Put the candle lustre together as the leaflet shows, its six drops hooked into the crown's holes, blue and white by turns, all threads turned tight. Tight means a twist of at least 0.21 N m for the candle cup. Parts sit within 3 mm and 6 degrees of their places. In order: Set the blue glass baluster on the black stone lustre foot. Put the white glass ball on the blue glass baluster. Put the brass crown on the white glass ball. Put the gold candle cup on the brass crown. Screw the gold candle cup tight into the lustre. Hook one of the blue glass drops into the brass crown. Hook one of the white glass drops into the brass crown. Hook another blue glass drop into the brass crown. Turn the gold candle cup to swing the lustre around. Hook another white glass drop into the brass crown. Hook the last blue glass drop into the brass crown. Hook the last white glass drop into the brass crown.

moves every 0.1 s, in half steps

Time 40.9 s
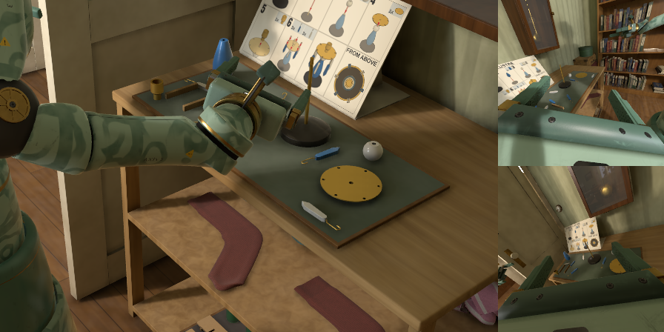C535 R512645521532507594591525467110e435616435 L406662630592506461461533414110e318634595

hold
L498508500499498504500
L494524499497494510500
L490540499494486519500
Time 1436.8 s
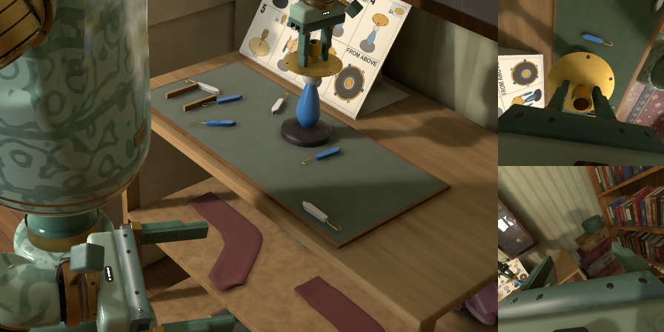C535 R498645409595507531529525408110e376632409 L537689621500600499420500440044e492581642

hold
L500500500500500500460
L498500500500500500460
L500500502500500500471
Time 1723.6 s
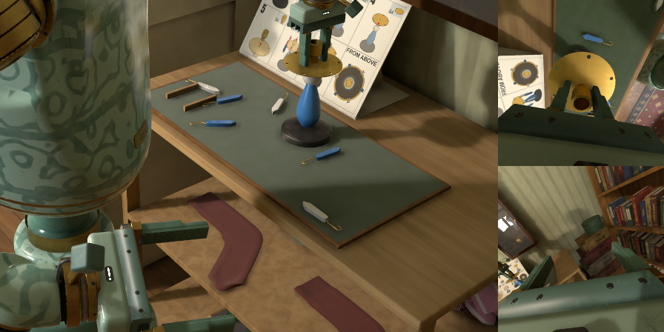C535 R498645409595507531529525408110e376633409 L537689621500600499420500440029e492581642

L500500500500500500471
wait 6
L500502500
hold
hold
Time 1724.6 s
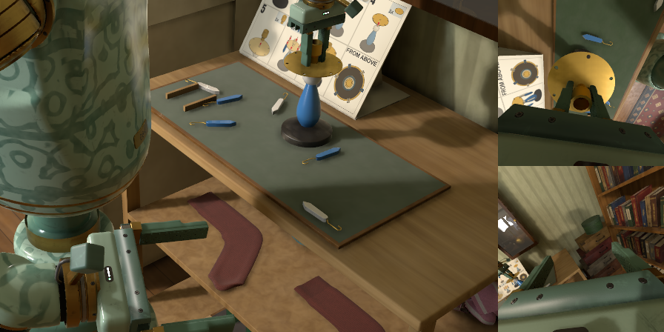C535 R498645409595507531529525408110e376633409 L537689621500600499420500440029e492581642

L500502500498500500515
hold
hold
L498500502
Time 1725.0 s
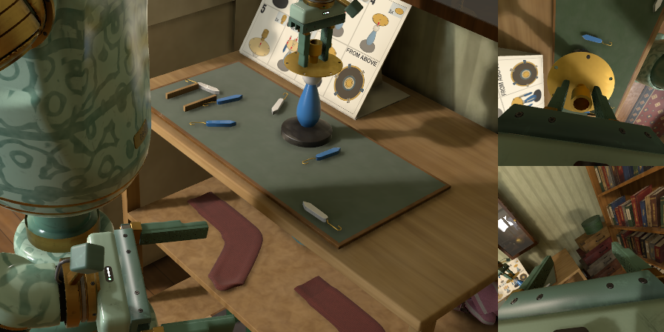C535 R498645409595507531529525408110e376633409 L537689621500600499420499440044e492582642

L498500502500500500460
L500500500500500500460
L500500500500500500460
L500500500500500500490
L500500500500500500490
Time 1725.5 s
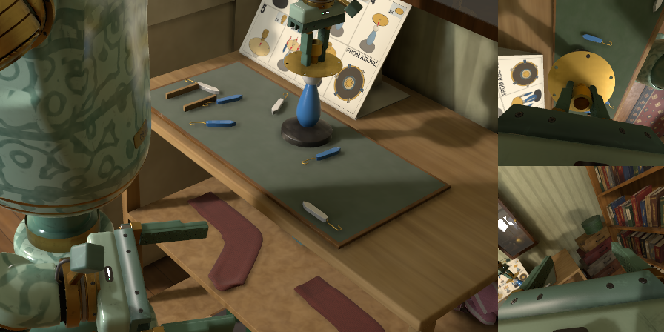C535 R498645409595507531529525408110e376633409 L537689621500600499420499440029e491582642

L500500500500500500490
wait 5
L500502500
hold
hold
L500502500500500500515
hold
L500500500
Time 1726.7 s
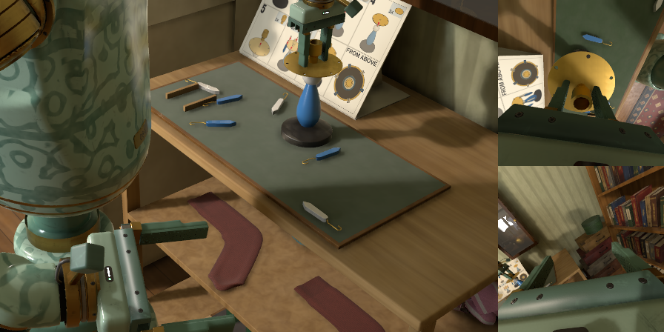C535 R498645409595507531529525408110e376633409 L537689621500600499420500440044e491582642

hold
hold
L500500500500500500460
L500500500500500500460
L500500500500500500461
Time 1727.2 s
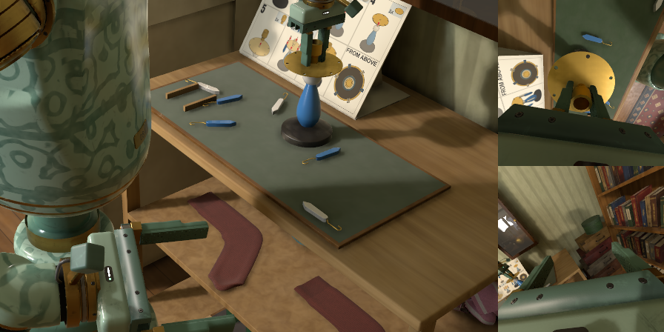C535 R498645409595507531529525408110e376633409 L537689621500600499420500440029e491581642

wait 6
L500502500
hold
hold
L500502500500500500515
hold
L498500500
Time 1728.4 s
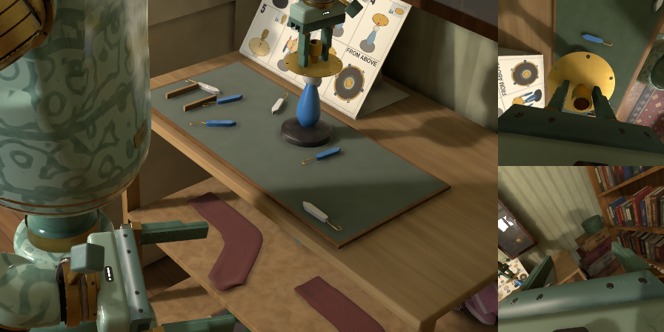C535 R498645409595507531529525408110e376633409 L537689621500600499420500440044e492581642

hold
hold
L500500500500500500460
L500500500500500500460
L500500500500500500471
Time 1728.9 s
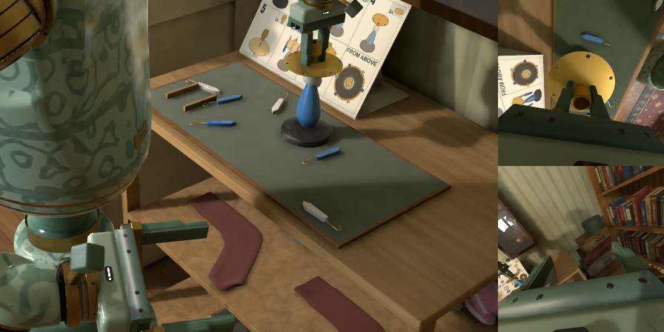C535 R498645409595507531529525408110e376633409 L537689621500600499420500440029e491581642

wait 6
L500502500
hold
hold
L500502500500500500515
hold
L500500500
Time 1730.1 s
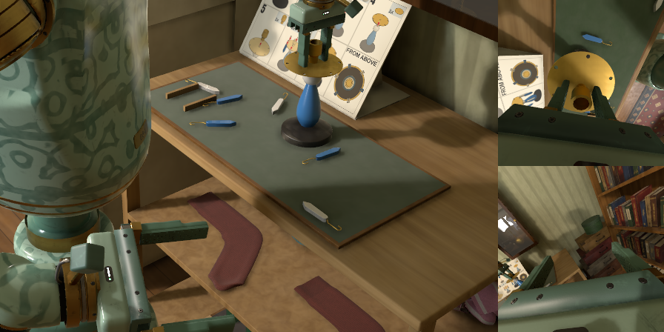C535 R498645409595507531529525408110e376633409 L537689621500600499420500440044e492581642

hold
hold
L500500500500500500460
L500500500500500500460
L500500500500500500471
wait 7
L500502500
hold
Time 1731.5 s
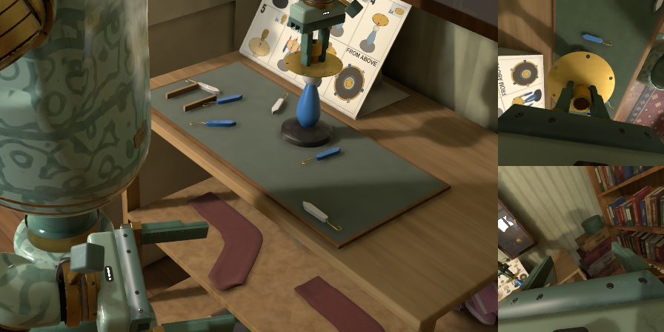C535 R498645409595507531529525408110e376633409 L537689621500600499420500440029e492581642

hold
L500502500500500500515
hold
L498500502
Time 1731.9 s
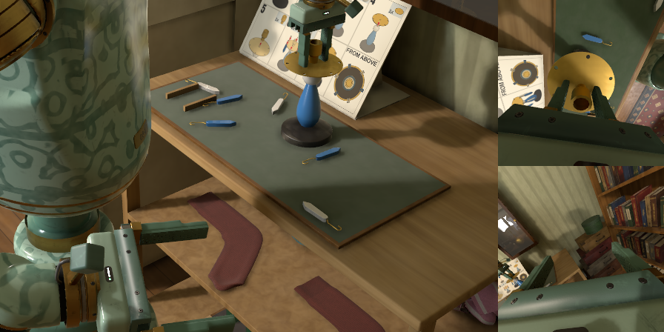C535 R498645409595507531529525408110e376633409 L537689621500600499420500440044e492581642

hold
hold
hold
L500500500500500500460
L500500500500500500460
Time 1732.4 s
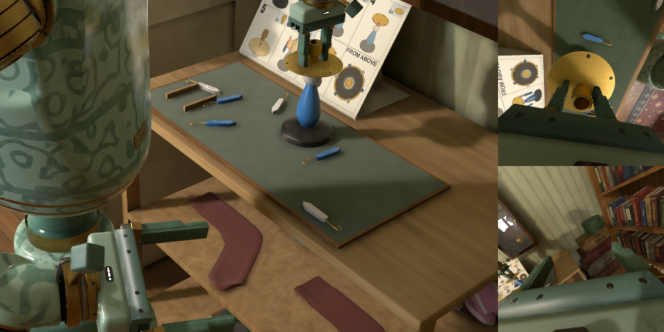C535 R498645409595507531529525408110e376633409 L537689622500600499420500440033e492581642

L500500500500500500467
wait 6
L500502500
hold
hold
L500502500500500500515
hold
hold
L500500500
hold
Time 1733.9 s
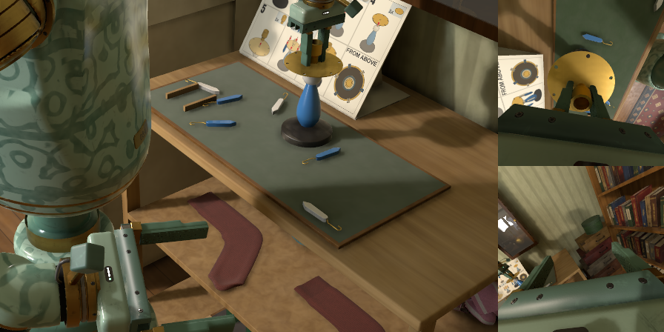C535 R498645409595507531529525408110e376633409 L537689621500600499420500440037e492581642

hold
hold
hold
L500500500500500500460
L500500500500500500460
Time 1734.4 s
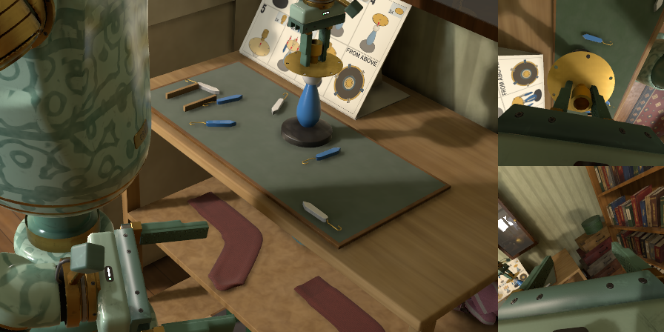C535 R498645409595507531529525408110e376633409 L537689621500600499420500440029e492581642

L500500500500500500467
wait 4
L500502500
hold
hold
L500502500498500500515
hold
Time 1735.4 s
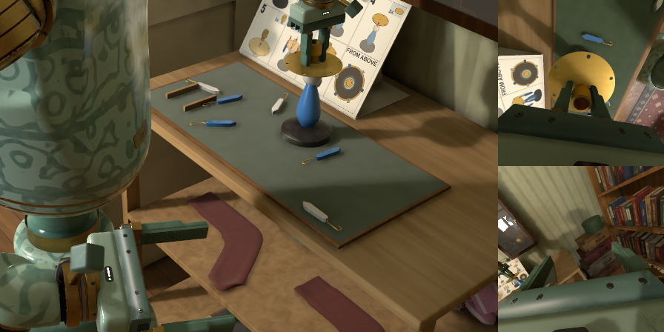C535 R498645409595507531529525408110e376633409 L537689621500600499420499440043e492581642

hold
Le495504505
L498500500500500500460
L498500500500500500460
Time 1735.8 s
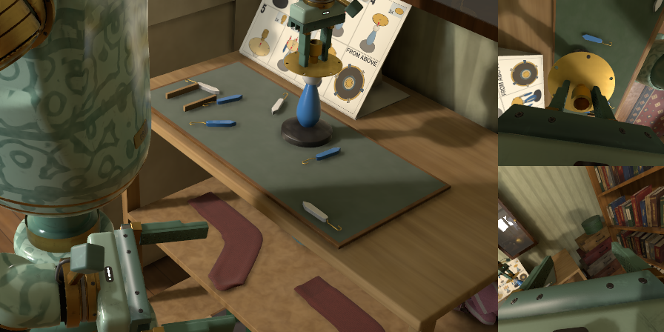C535 R498645409595507531529525408110e376633409 L537689621500600499420499440029e491582643

L500502500500500500471
hold
hold
hold
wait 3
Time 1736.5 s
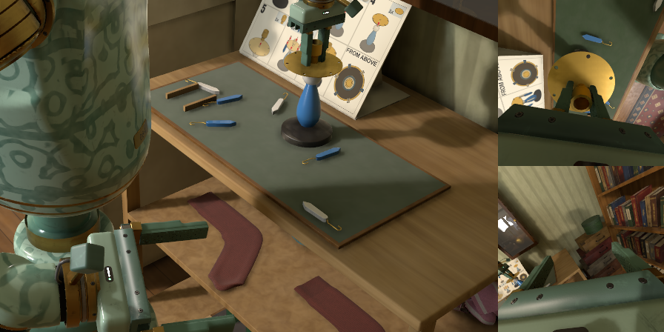C535 R498645409595507531529525408110e376633409 L537689621500600499420499440029e491582643

L500502500500500500515
hold
hold
hold
L500500500500500500460
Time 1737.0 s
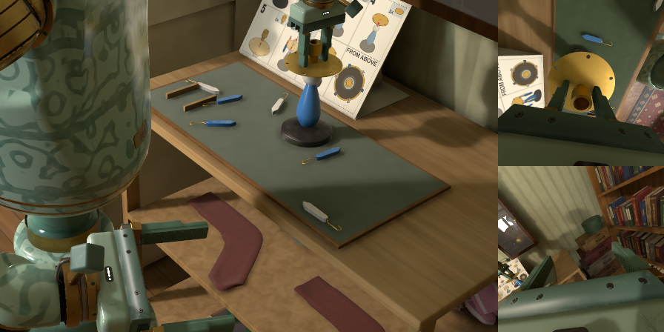C535 R498645409595507531529525408110e376633409 L537689621500600499420499440044e491582642

L500500500500500500460
L498500500500500500465
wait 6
L500502500
hold
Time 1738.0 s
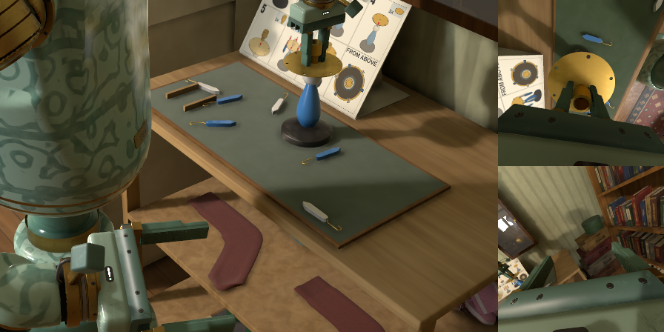C535 R498645409595507531529525408110e376633409 L537689621500600499420500440029e491582642

hold
hold
L498502502500500500515
L498500502
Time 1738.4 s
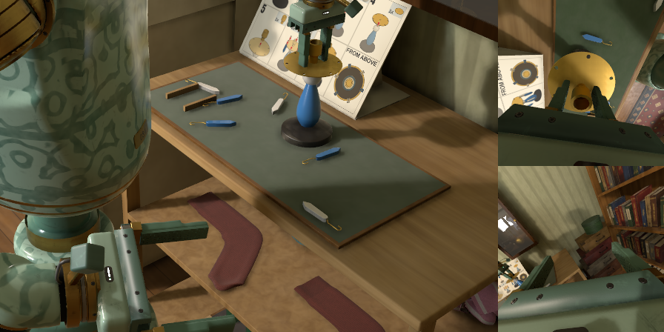C535 R498645409595507531529525408110e376633409 L537689621500600499420499440044e491582642

L500500500
hold
hold
hold
L500500500500500500460
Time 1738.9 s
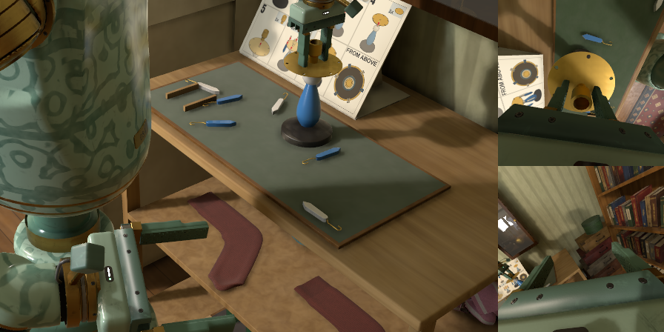C535 R498645409595507531529525408110e376633409 L537689621500600499420500440044e491582642

L500500500500500500460
L500500500500500500471
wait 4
L500502500
hold
hold
L500502500500500500515
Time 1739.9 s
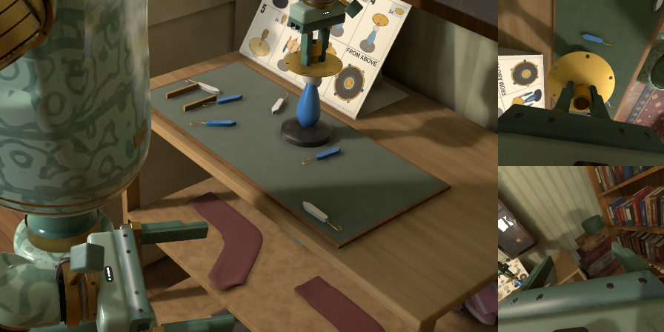C535 R498645409595507531529525408110e376633409 L537689621500600499420500440029e491582642

hold
L500500500
hold
L500500500500500500460
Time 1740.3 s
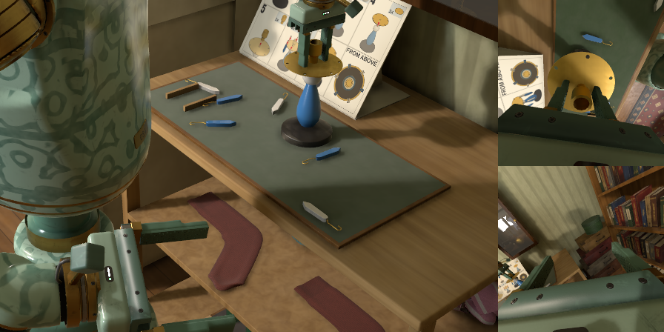C535 R498645409595507531529525408110e376633409 L537689621500600499420500440039e491582642

L500500500500500500460
L500500500500500500471
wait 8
L500502500500500500515
L500500500
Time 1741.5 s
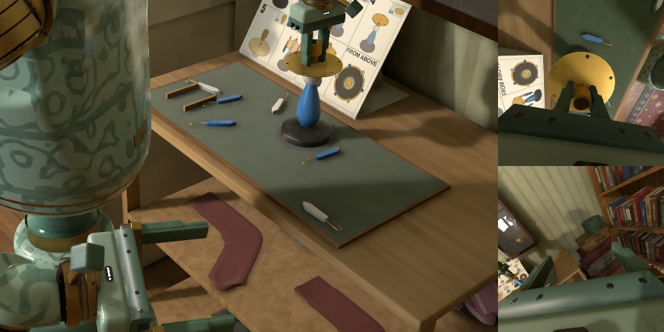C535 R498645409595507531529525408110e376633409 L537689621500600499420500440042e491582642

hold
hold
L498500500500500500460
L498500500500500500460
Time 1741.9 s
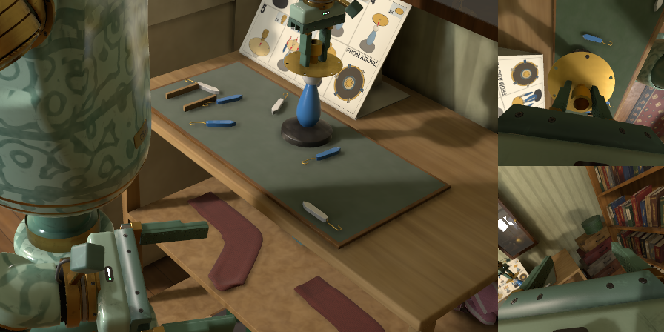C535 R498645409595507531529525408110e376633409 L537689621500600499420500440029e491582642

L500500500500500500465
hold
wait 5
L500502500500500500515
L500500500
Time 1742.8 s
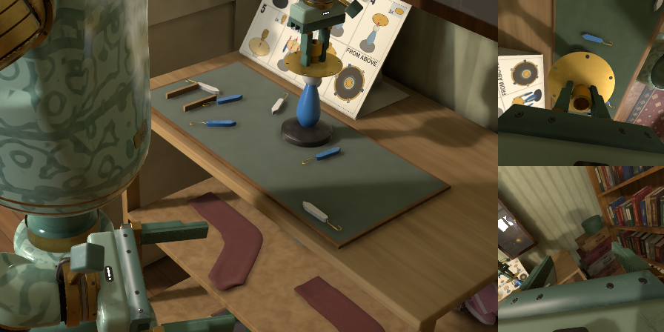C535 R498645409595507531529525408110e376633409 L537689621500600499420500440043e491582642

hold
hold
L498500502500500498460
L498500502500500498460
L500500500500500500460
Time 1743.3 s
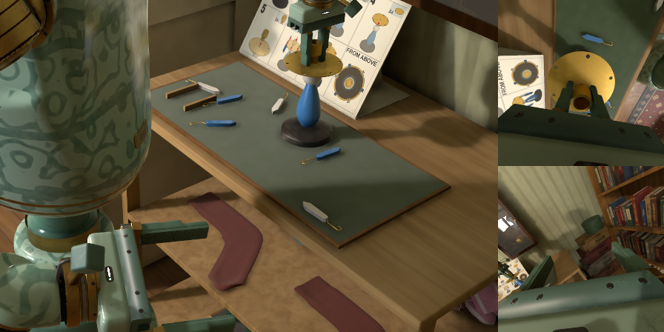C535 R498645409595507531529525408110e376633409 L537689621501600499420500440029e491582643

L500500500500500502490
L500500500498500500490
L500500500500500500490
L500500500500500500500
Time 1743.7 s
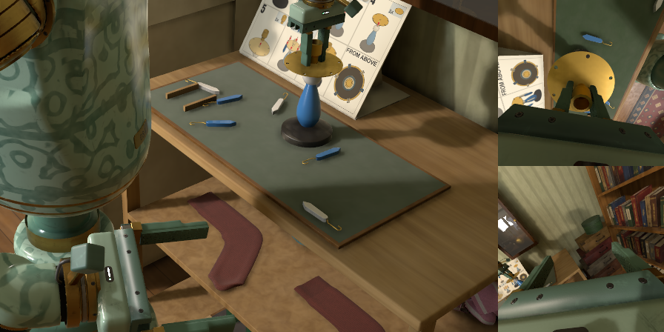C535 R498645409595507531529525408110e376633409 L537689621500600499420500440029e491582642

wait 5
L500502500
hold
hold
L500502500500500500515
L500500500
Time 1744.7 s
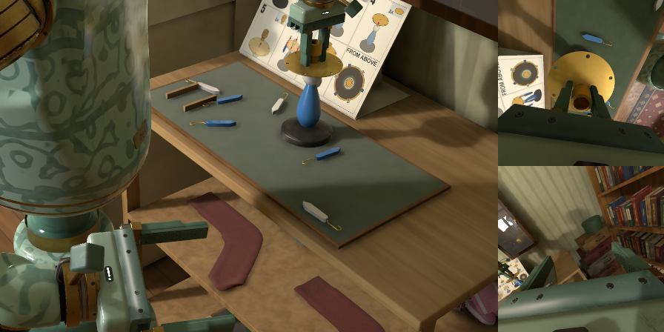C535 R498645409595507531529525408110e376633409 L537689621500600499420500440043e491582642

hold
hold
L498500500500500500460
L500500500500500500460
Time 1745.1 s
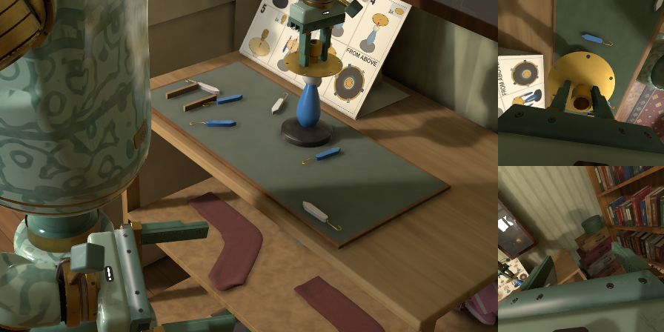C535 R498645409595507531529525408110e376633409 L537689621500600499420500440029e491582642

L500500500500500500461
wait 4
L500502500
hold
hold
L500502500500500500515
L500500500
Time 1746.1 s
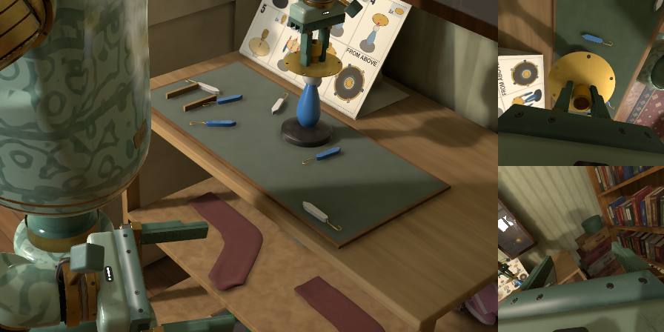C535 R498645409595507531529525408110e376633409 L537689621500600499420500440043e491582642

hold
hold
L500500500500500500460
L500500500500500500460
L500500500500500500461
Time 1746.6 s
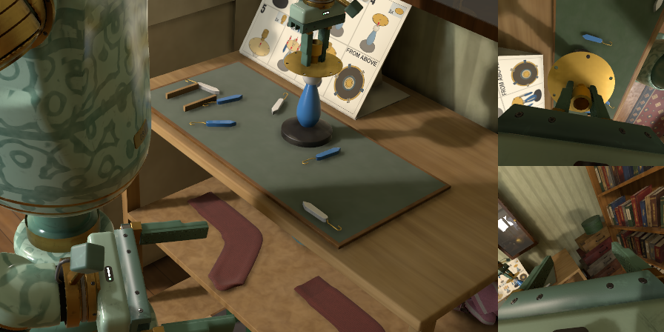C535 R498645409595507531529525408110e376633409 L537689621500600499420500440029e491582642

hold
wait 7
L500502500500500500515
L500500500
hold
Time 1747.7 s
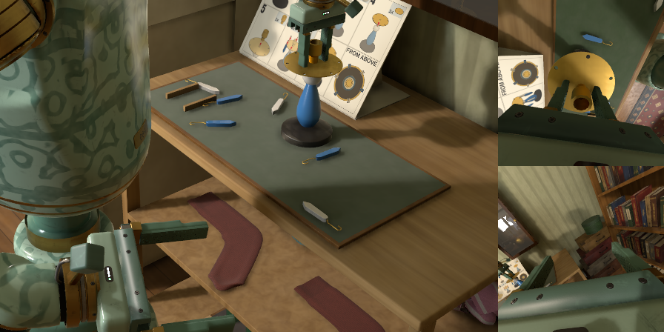C535 R498645409595507531529525408110e376633409 L537689621500600499420500440044e491582642

hold
L498500500500500500460
L498500500500500500460
L500500500500500500467
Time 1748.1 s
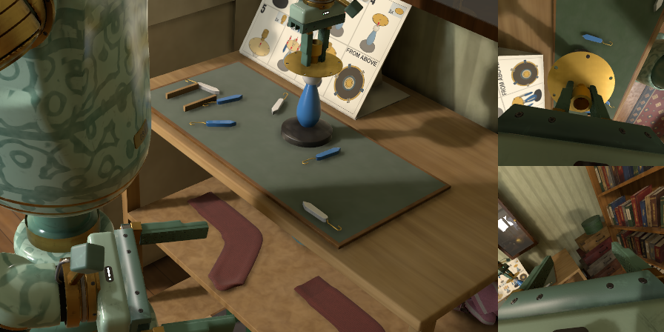C535 R498645409595507531529525408110e376633409 L537689621500600499420500440029e491582642

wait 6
L498502500500500500515
L498500500
hold
hold
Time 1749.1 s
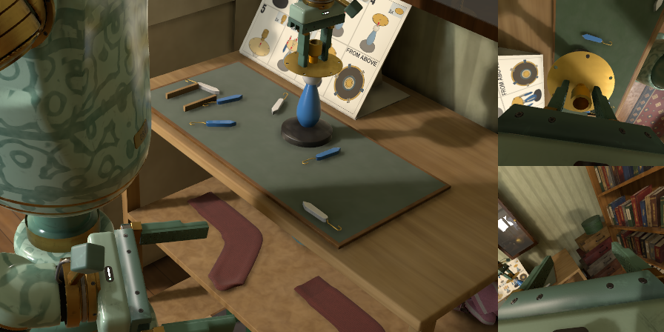C535 R498645409595507531529525408110e376633409 L537689621500600499420500440044e491582642

L500500500500500500460
L500500500500500500460
L500500502500500500470
L500500500
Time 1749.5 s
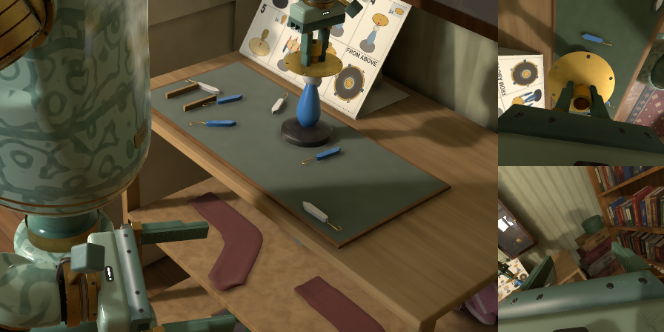C535 R498645409595507531529525408110e376633409 L537689621500600499420500440029e491582642

hold
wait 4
L500502500500500500515
L500500500
hold
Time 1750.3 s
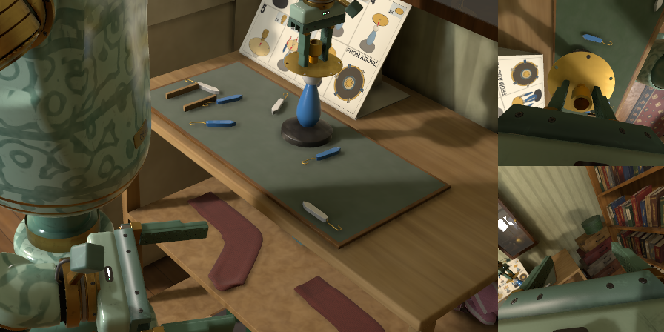C535 R498645409595507531529525408110e376633409 L537689621500600499420500440044e491582642

hold
L500500500500500500460
L500500500500500500460
L498500500500500500470
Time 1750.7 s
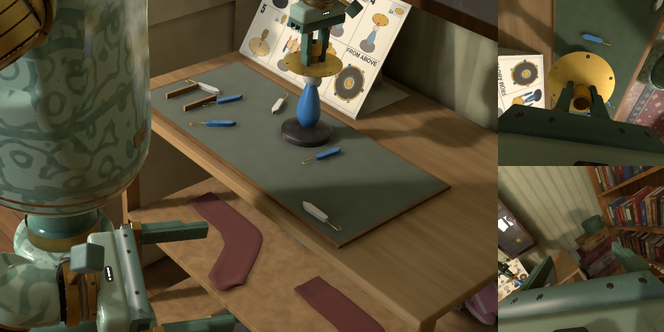C535 R498645409595507531529525408110e376633409 L537689621500600499420500440029e492582642

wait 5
L500502500
hold
hold
hold
L500500500500500500515
hold
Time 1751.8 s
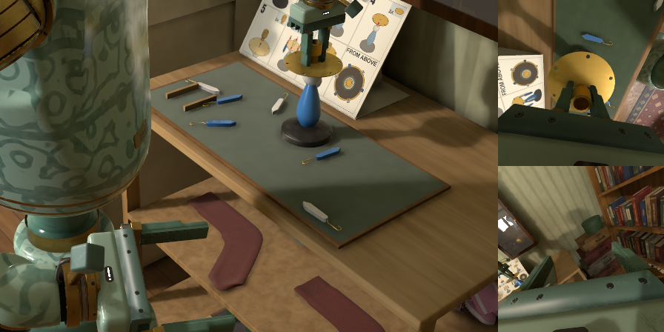C535 R498645409595507531529525408110e376633409 L537689621500600499420500440040e491582642

hold
hold
L500500500500500500460
L500500500498500500460
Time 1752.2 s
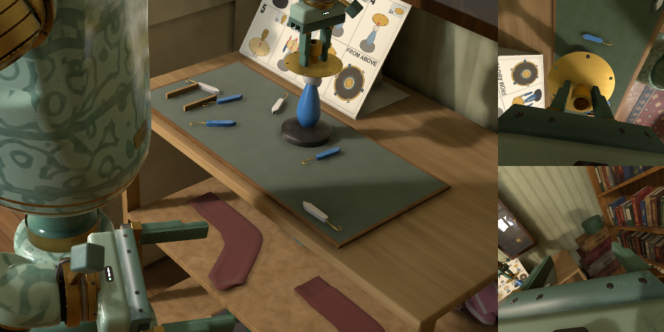C535 R498645409595507531529525408110e376633409 L537689621500600499420500440029e492582642

L500500500498500498461
hold
L498500500500500500500
hold
hold
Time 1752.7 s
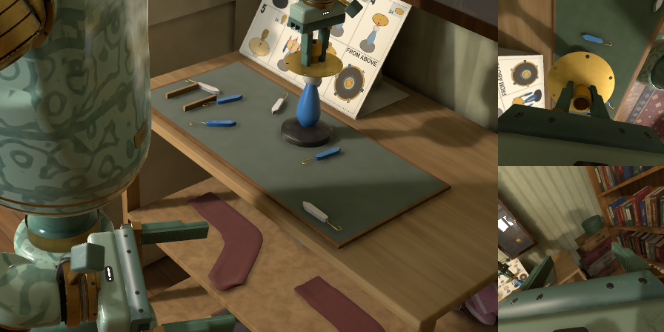C535 R498645409595507531529525408110e376633409 L537689621500600499420500440029e491582642

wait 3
L500500500500500500515
hold
L500500502
hold
